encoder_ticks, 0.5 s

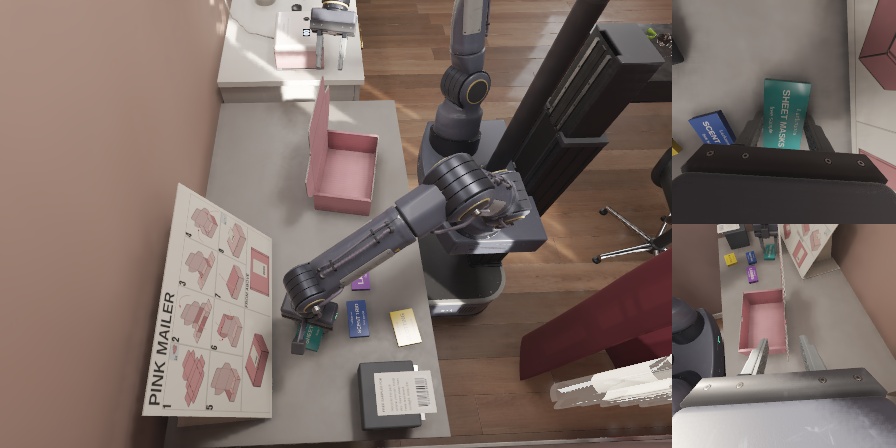R joints -18 11 -21 87 29 77 -88, 461 -143 258, 13 70 -70, 98 -18 0, 44. L joints 13 38 -18 70 -8 65 48, 521 452 16, 0 1 -100, 95 -31 0, 57. Torso joints 365. Base. Camera 484 699 878, -3 -51 -86, -100 4 1
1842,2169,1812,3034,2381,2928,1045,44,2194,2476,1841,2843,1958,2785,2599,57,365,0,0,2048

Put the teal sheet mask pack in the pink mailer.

1842,2168,1812,3035,2381,2928,1045,44,2174,2440,1837,2806,1953,2861,2601,50,365,0,0,2048
